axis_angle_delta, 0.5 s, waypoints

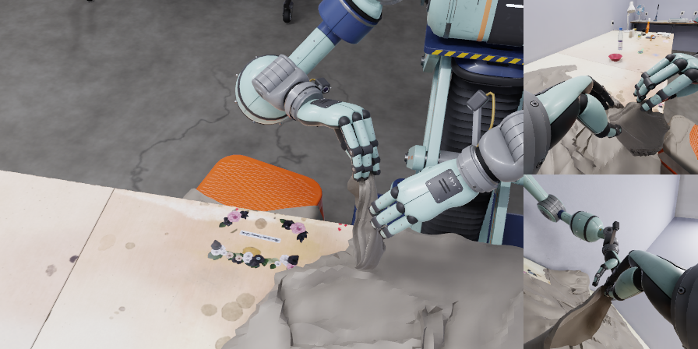R 493 -206 991, 56 53 -64, 32 57 76, 0, tips 15 41 125, 22 51 126, 2 47 124, -12 47 122. L 547 -162 974, -36 -36 -86, -71 71 0, 42, tips 15 -18 125, 21 -75 126, 4 -75 125, -12 -76 122. Camera 1277 -178 1748, -69 -17 -71, -22 97 -2

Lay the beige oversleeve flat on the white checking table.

right position: 1.7 -4.3 -0.7; rotation: 0.35 0.80 -0.49 0.5; thumb: 0.4 3.3 -1.7; index: -0.3 -2.0 -1.0; middle: 0.2 -0.7 -0.4; ring: 0.0 0.0 0.0
left position: 0.6 1.1 4.2; rotation: 0.46 -0.89 0.00 0.4; gripper: 4.2; thumb: 0.0 0.0 -0.1; index: 0.0 -0.1 0.0; middle: 0.0 0.0 0.0; ring: 0.0 0.0 -0.1
